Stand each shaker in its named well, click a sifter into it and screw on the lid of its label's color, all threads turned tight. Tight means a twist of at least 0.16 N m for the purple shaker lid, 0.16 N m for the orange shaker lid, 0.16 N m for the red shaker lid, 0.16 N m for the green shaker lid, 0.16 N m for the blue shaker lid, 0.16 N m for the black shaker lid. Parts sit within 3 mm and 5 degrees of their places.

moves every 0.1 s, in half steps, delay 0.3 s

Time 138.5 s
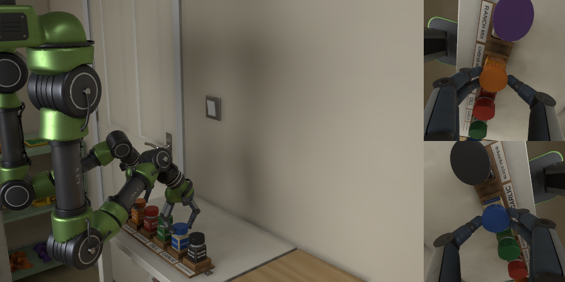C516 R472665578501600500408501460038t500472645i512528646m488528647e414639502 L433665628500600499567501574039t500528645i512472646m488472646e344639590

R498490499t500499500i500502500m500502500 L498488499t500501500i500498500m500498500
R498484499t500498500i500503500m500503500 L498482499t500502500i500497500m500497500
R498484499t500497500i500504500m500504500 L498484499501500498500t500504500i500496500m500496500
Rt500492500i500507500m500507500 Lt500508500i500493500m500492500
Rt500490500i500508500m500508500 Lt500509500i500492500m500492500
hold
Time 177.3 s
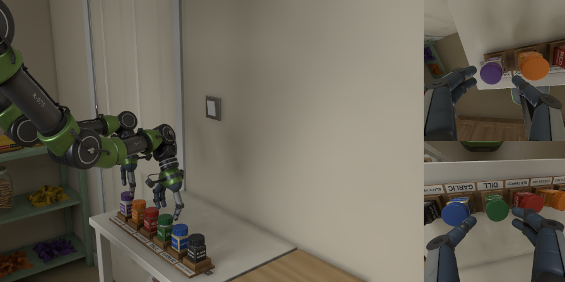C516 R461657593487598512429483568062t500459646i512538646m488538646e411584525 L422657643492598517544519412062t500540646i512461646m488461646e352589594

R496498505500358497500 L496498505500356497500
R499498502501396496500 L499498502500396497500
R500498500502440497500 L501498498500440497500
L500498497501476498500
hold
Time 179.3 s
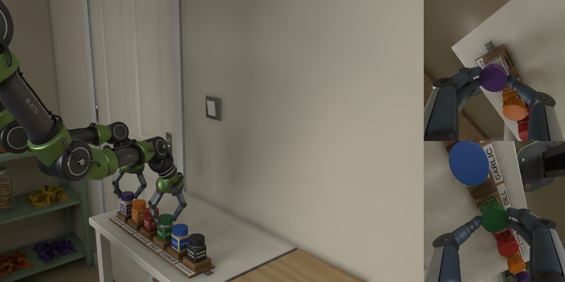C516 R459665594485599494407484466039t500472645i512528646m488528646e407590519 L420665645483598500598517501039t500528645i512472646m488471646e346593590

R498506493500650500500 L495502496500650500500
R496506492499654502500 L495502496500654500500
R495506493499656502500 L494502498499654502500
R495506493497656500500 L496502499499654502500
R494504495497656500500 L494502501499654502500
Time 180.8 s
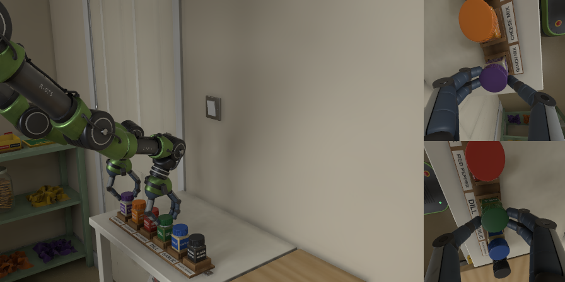C516 R459665594515599508585483550039t500471645i512528646m488527646e420575533 L419666645518598502404518481039t500528644i512472646m488472646e359584598

R498504499502656501500 L503502502503656500500
R500504500503654502500 L503502502503652500500
R501504498502640501500 L503502500503640500500
R500504497503620500500 L503502500503618500500
R500504497503580500500 L500502500504580498500
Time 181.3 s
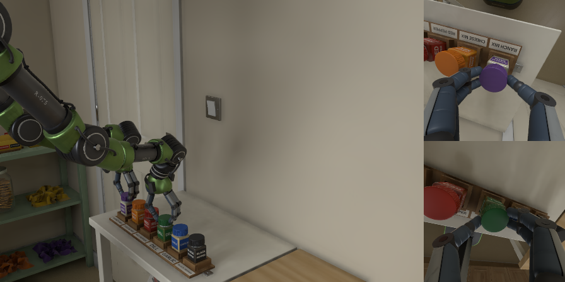C516 R459665595515599491585483451039t500471645i512528646m488527646e417582525 L419666645511598485436519575039t500528644i512472646m488472646e355588593

R498504496503546500500 L500502500502544497500
R498504496
hold
L500502500500502500500
hold
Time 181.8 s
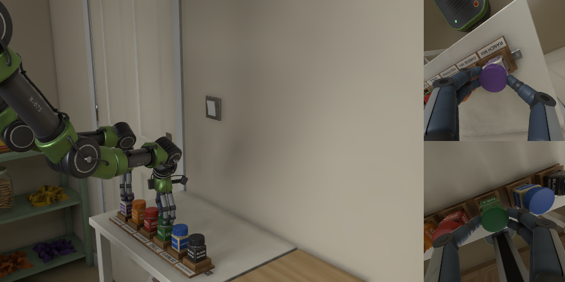C516 R459665595506599486539485409039t500471645i512528646m488527646e412588519 L419666645501598483493517598039t500528644i512472646m488472646e350592589

hold
R498502496t500510498i500491499m500492499 L500500497t500490498i500509498m500509498
R498500496t500503500i500497500m500497500 L500498497t500497500i500503500m500503500
R498498496t500499500i500501500m500501500 Lt500501500i500499500m500499500
R498496496500496500500t500498500i500502500m500502500 L498496499500496500500t500502500i500498500m500498500
R498488496500472500500t500497500i500503500m500503500 L498488499500472500500t500503500i500497500m500497500
R497480498500444500500t500497500i500504500m500504500 L497480498500442500500t500504500i500496500m500496500
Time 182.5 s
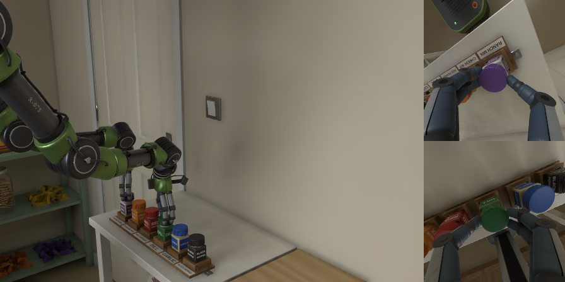C516 R459665595506599486537485408040t500471645i512528646m488528646e412588518 L419666645500598483495517598040t500528645i512471646m488471646e350592589

R495480496500406500500t500497500i500503500 L497478498500406500500
R495486496500378500500m500503500 L495486496500378500500m500498500
R497492495500358500500i500502500m500502500 L495492496500360500500t500502500
R497496495500350500500t500499500m500502500 L495496496502350501500t500502501m500499500
R497496495500348503500 L495498496502348501500i500499500
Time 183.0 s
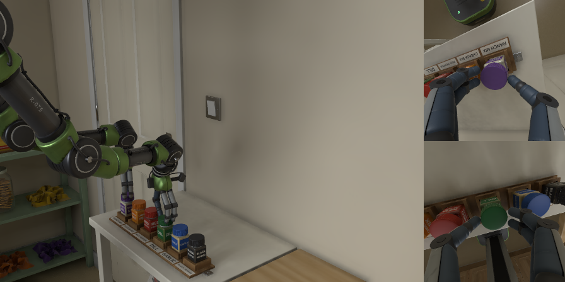C516 R459663594510599488559484421048t500467645i512532646m488532647e413587519 L419664645505598483471518594049t500533645i512467647m488467646e351591590

R497496495500348503500 L495498496500346503500
R497496495499346502500 L495498496499346502500
R497498495499346502500 L497496495499346502500
R497498495499346502500 L497498495499346502500
R498496493499346502500 L498496496499346502500
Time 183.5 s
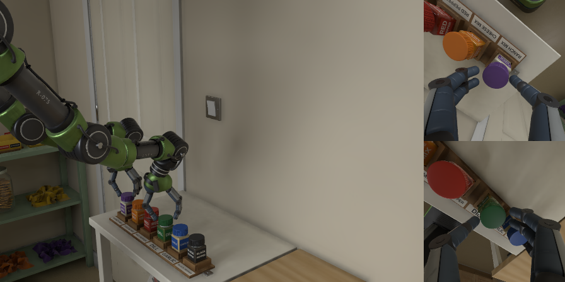C516 R459663594516599502598484507052t500465645i512534646m488534646e418580527 L419663645518598495405518526052t500535646i512466647m488466646e356587594

R498496493497346500500 L498498496499346502500
R499496494497346500500 L499498494499346502500
R501496496497346500500 L499498494499346502500
R501498496498346499500 L499498494497346500500
R501498496498346499500 L501496496498346499500
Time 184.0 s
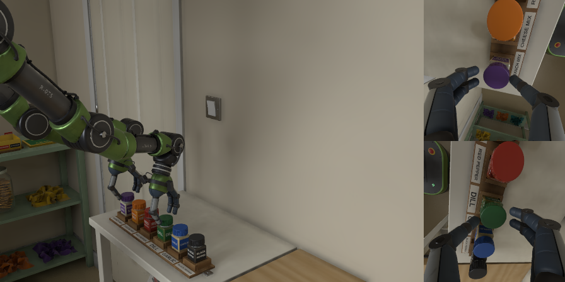C516 R459663594506599515543483589052t500465645i512534646m488534646e418576532 L420663645513598513431519430053t500535646i512466646m488466646e357585598

R501498496498346499500 L502496497498346499500
R502498497498346499500 L502498497498346499500
R501498498500346497500 L501498498498346499500
R501502498500346497500 L501502498498346499500
R500506500500350497500 L501506498500348497500
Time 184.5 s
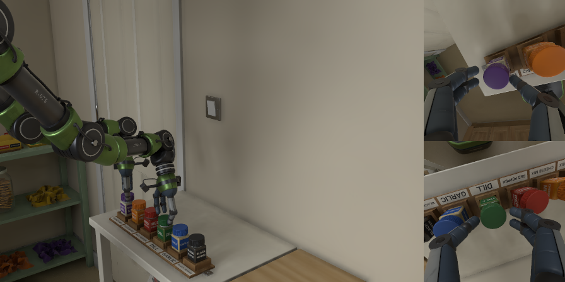C516 R459663594490599513444483581052t500465645i512534646m488534646e412582529 L420663645495598518527519406053t500535646i512466646m488466646e352588596

R500508500500362497500 L501508498500362497500
R501508498501384496500 L501508498500384497500
R501504498502422497500 L503504500500422497500
R501502498501458498500 L501504498501456498500
R501500498 L500500497501482498500
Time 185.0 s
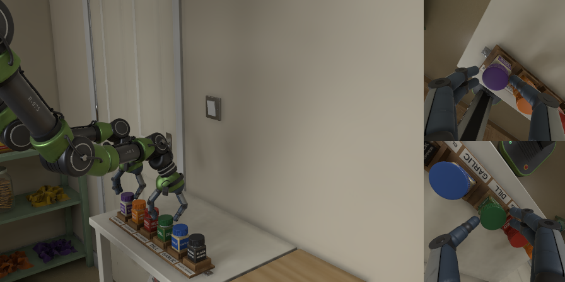C516 R459664594483599498402483493052t500465645i512534646m488534646e407588521 L419664645482598505595519475053t500535646i512466646m488466646e347592592

hold
hold
hold
hold
hold
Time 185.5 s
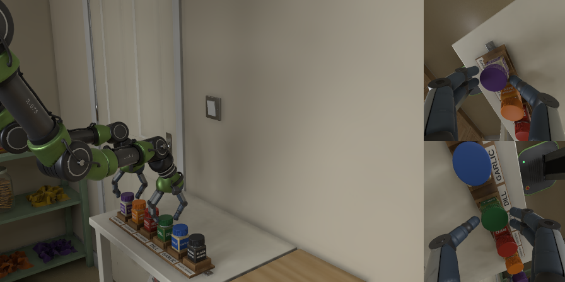C516 R460664594486599493410484460052t500465645i512534646m488534646e407590518 L420665645483598499598517509053t500535646i512466646m488466646e346593590

R498498496
L500498497
R498498496
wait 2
R498502499t500504500i500495500m500495500 L498500496t500495500i500505500m500505500
R497504500502498501500 L498502496
R497506500t500504500m500495500 L497504498t500495500i500505500
R498504499t500504500i500496500m500495500 Lt500495500i500505500m500505500
Rt500499500i500496500m500495500 L498502499t500498500i500505500
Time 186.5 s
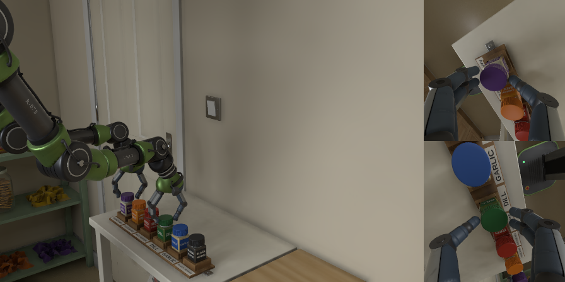C516 R459665594486599493410484460048t500467645i512532646m488532646e407590518 L420665645483599499598517509049t500533646i512468647m488468646e346593590

R500502497501506498500i500496500m500500501 L498502499499504502500t500497499i500502500m500501500
R500502497501528498500t500505499m500497499 L500502497499528502500t500492498i500505499m500505499
R500502497500556500500t500512498i500495499m500493498 L498502496500556500500t500486496i500509498m500510498
R500500497500590500500t500516496i500491497m500488496 L498502496500590500500t500485496i500511497m500511497
R499500494500616500500t500514497i500490497m500489497 L497500495500616500500t500485496i500512497m500512497
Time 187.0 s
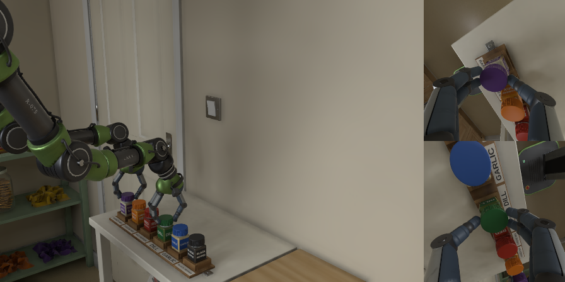C516 R459666594486599494410484460043t500468645i512527646m488528647e407590518 L420665645483598499598517508042t500530646i512471647m488471647e346593590

R499498494500632500500t500514497i500489497m500487497 L497500495500632500500
R499498494500640500500 L495500493500640500500
R499498494498642499500 L494500495498642499500
R498498496498642499500 L495500496498642499500
R498498496498642499500 L494500498499642502500
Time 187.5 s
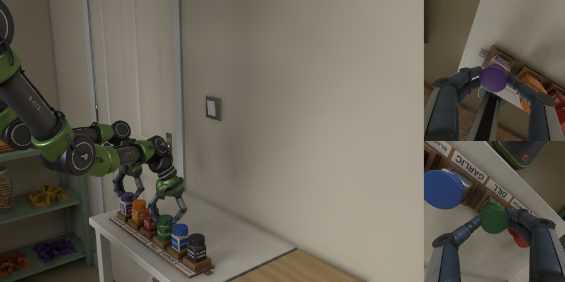C516 R459666594484599505405484526039t500471645i512527646m488527646e408587522 L420666644485598511582518445040t500528645i512472646m488471646e348592593

R498500496498642499500 L494500498499644502500
R498498496500642500500 L493500499499644502500
R497498495499642502500 L494500501499644502500
R498498496499644502500 L494500501500642503500
R497498498499644502500 L496500502502642501500
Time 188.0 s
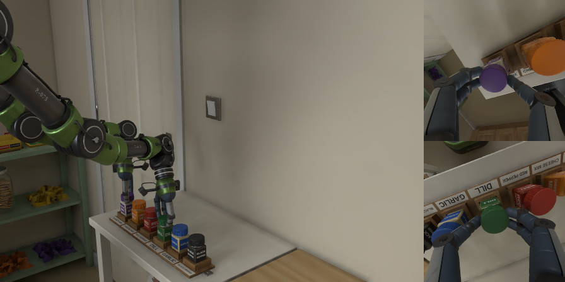C516 R459666594495599515468484593039t500471645i512527646m488527646e413579531 L419666644501598518500518402040t500528645i512472646m488471646e354587597

R497500498500644500500 L496500502502642501500
R496500499502642501500 L495500503502644501500
R497500498502642501500 L496500505502644501500
R497500498502644501500 L499500504502644501500
R497500500502644501500 L499500504502644501500
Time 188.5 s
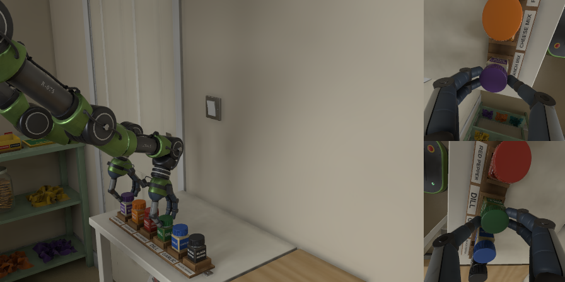C516 R459666594509599513551484584039t500471645i512526646m488527646e419572536 L419666644515598511424518437040t500528645i512472646m488471646e358584598

R497500500502644501500 L499500504503644500500
R499500502503644500500 L500500503503644500500
R500500500503642500500 L500500503503642500500
R500500500503634500500 L502500501503634500500
R500500500503622500500 L502500501504620498500
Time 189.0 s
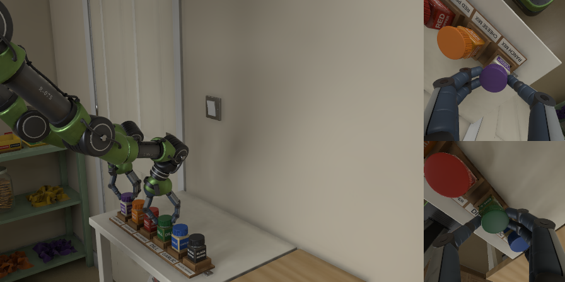C516 R458666594516599498599484495039t500471645i512526646m488527647e419578530 L419666645517598492409519537040t500528645i512472646m488471646e357586595

R502500501503602500500 L502500501504602498500
R503500500502584497500 L500500500504582498500
R503500500502564497500 L501500498501564498500
R501500498501550498500 L503500500501550498500
R501500498501532498500 L501500498501532498500
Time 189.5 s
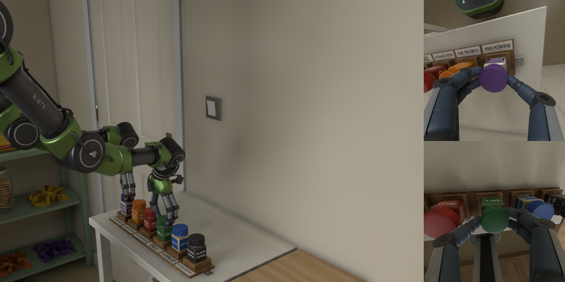C516 R458666595509599487562484423039t500471645i512526646m488527647e415585521 L419666645505598483466518592040t500528645i512472646m488471646e352590591

L501500498501518498500
hold
hold
hold
hold
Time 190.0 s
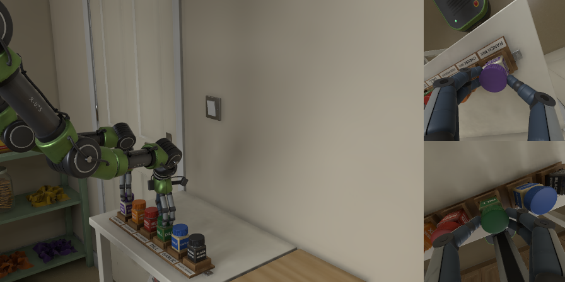C516 R459666595506599486540485410039t500471645i512526646m488527647e412588519 L419666645501598483492517598040t500528645i512472647m488471646e350592589

R500498497t500507498i500495499m500494499 L500498497t500493499i500506499m500506499
R500498497500504500500t500501500i500499500m500499500 Lt500501500i500501500m500501500
Rt500499500i500502500m500501500 L500496497t500501500i500499500m500499500
R500496497500502500500t500498500i500503500m500503500 L500494497500500500500t500502500i500497500m500497500
R500484497t500497500i500504500m500504500 L498484499t500503500i500496500m500496500
R498468496t500492500i500509500m500509500 L497468498t500508500i500492500m500492500
R495442496t500482500i500516500m500515500 L497442495t500516500i500485500m500486500
R491420493t500487500 L492420491t500513500
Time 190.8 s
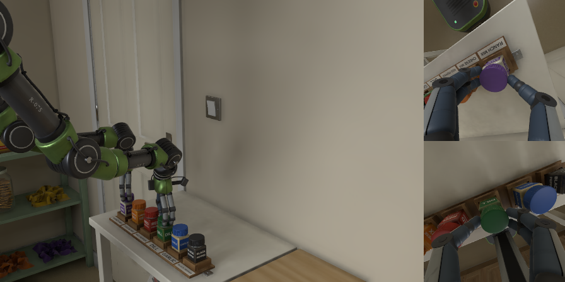C516 R459666595505599486538485409042t500469645i512528646m488529647e412588518 L419666645501598483493517598043t500530645i512471647m488470646e350592589

R486398489i500509500 L487398487
R482388484t500499500 L481388485
R481394482 L480394484
R481410482 L480410484499500502500
R484440488 L484440488
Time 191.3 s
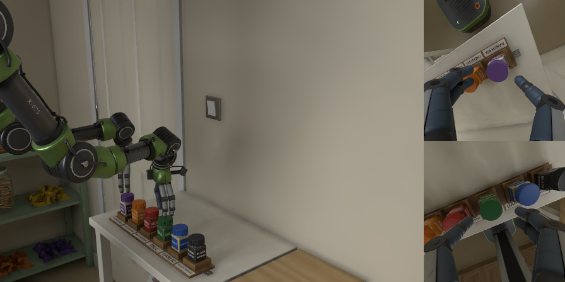C516 R458655594506599486538485409073t500454645i512544646m488544647e410590516 L418655644501599483493517598073t500545645i512456647m488456646e348594587

R491468493
R495486496
hold
hold
hold
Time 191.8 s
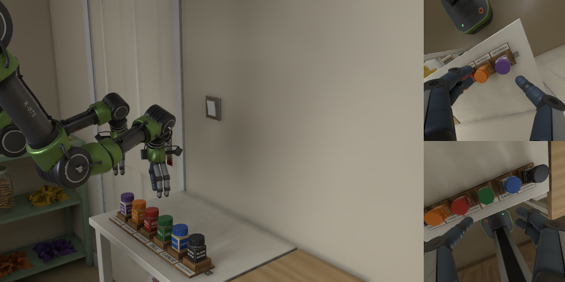C516 R455639591506599486538485409074t500454645i512545646m488545647e408592513 L415639642501598483493517598075t500546645i512454647m488455646e346595586

hold
hold
L500498497
hold
hold
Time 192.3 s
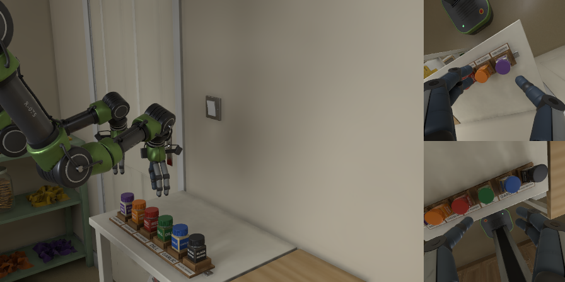C516 R455639591505599486538485409074t500454645i512545646m488545647e408592514 L415639642500598482493518598075t500546645i512454647m488455646e346595586

hold
hold
hold
hold
hold
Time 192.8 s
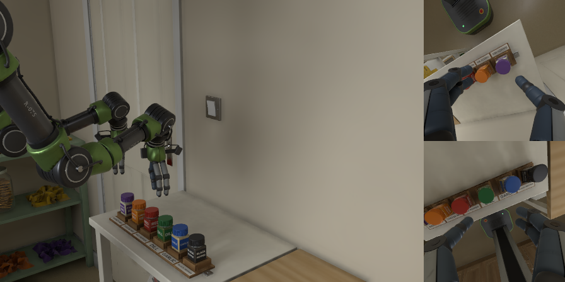C516 R455639591505599486538485409074t500454645i512545646m488545647e408592514 L415638642500598482493518598075t500546645i512454647m488455646e346595586

done
